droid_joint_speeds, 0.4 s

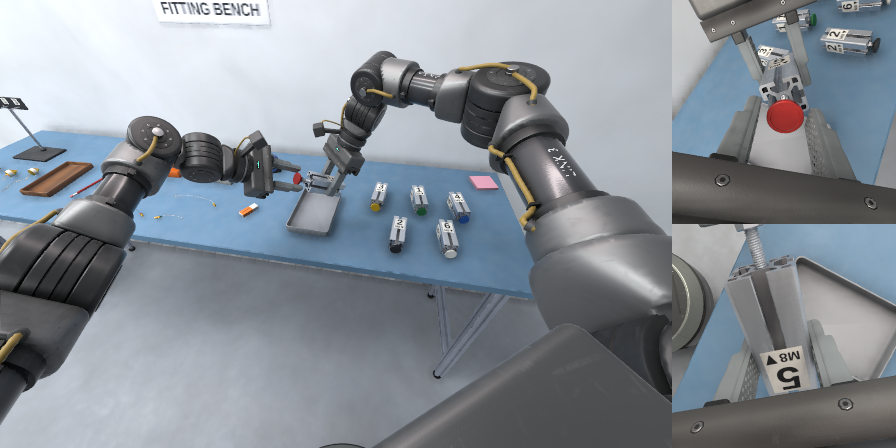R joints 102 34 -105 65 -67 32 35, 660 -268 979, 8 44 -89, 100 2 10, 40. L joints 79 -10 -44 37 -68 0 -2, 655 -185 1031, 6 -86 -50, -80 26 -54, 40. Torso joints 696. Camera 125 -36 1396, 65 -31 -69, -43 -90 0

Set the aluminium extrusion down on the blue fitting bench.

[0.00, 0.00, 0.00, 0.00, 0.00, 0.00, 0.00, 1.00, 0.11, 0.14, -0.64, 0.26, 0.34, 0.45, -1.77, 0.64, 0.001]
